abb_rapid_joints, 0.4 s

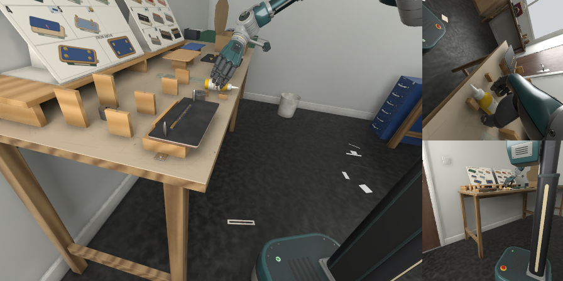R joints 39 110 -78 96 -18 45 43, 337 -512 839, 39 -13 -91, 31 95 0, 60, tips 15 9 125, 21 84 126, 4 84 125, -13 85 121, -28 87 109. Torso joints 631. Base. Camera 533 197 1075, -20 -80 -57, -98 19 8
MoveAbsJ [39.2,110.2,-77.9,95.6,-17.6,45.2,42.8], vmax, fine, tool0;
g_MoveTo 60.4;
Set_thumb [14.8,8.9,124.6];
Set_index [20.9,84.3,125.6];
Set_middle [3.9,84.3,125.1];
Set_ring [-12.8,84.7,121.4];
Set_little [-27.6,87.1,109.4];
Set_torso [631.5];
Set_base [0.0,0.0,0.0];

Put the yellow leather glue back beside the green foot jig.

MoveAbsJ [39.0,107.8,-78.7,93.7,-17.3,44.4,41.7], vmax, fine, tool0;
g_MoveTo 60.5;
Set_thumb [14.9,9.8,123.9];
Set_index [20.9,84.4,124.8];
Set_middle [3.9,84.8,124.9];
Set_ring [-12.8,84.4,121.6];
Set_little [-27.2,86.4,109.4];
Set_base [0.1,0.1,0.0];
